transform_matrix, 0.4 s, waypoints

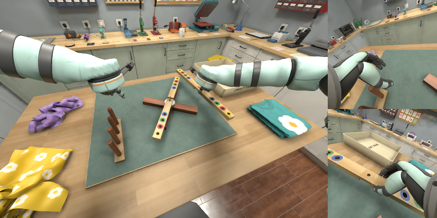R 621 -255 98, 40 14 -91, 34 -94 0, 26, tips 13 20 104, 20 58 105, 5 58 104. L 539 152 165, 36 -21 -91, -50 -87 0, 43, tips 12 -12 105, 20 -67 106, 5 -67 105. Base. Head -5 37. Camera 177 -8 456, 68 -6 -74, -8 -100 1
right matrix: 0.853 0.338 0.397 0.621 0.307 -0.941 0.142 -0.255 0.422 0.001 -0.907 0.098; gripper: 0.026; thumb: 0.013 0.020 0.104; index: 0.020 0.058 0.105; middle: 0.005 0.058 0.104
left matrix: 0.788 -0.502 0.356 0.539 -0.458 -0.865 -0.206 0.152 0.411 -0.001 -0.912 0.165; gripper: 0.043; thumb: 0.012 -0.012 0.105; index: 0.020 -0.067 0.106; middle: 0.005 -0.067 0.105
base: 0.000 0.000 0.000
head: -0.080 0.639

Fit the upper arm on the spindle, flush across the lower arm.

right matrix: 0.743 0.569 0.352 0.608 0.517 -0.822 0.239 -0.214 0.425 0.004 -0.905 0.116; gripper: 0.011; thumb: 0.017 0.055 0.089; index: 0.018 0.040 0.099; middle: 0.004 0.043 0.098
left index: 0.020 -0.068 0.106; middle: 0.005 -0.068 0.105
head: -0.079 0.637
